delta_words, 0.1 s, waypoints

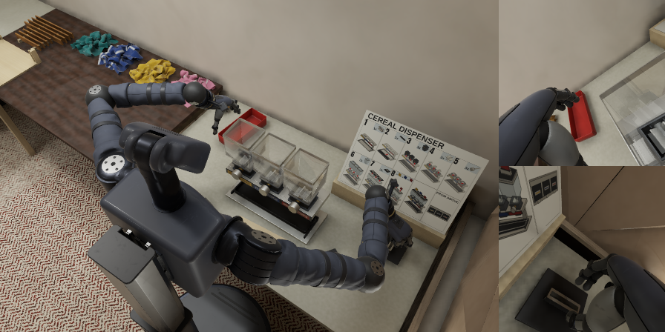R 451 1260 657, 0 100 0, 79 0 -61, 40, tips 15 20 124, 24 74 125, 6 74 125, -10 40 66, -22 39 60. L -133 1011 1016, 3 100 -5, -60 -2 -80, 96, tips 15 18 120, 21 -113 120, 4 -112 122, -13 -114 118, -28 -110 98. Base. Camera 1337, -4 78 62, 100 5 0

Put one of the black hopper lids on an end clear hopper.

R down 5 tipaway 0 open 1t500500500i500500500m500501500r500500500l500500499 L right 0 tipaway 0t500500500i500500500m500500500l501500501 B500500500
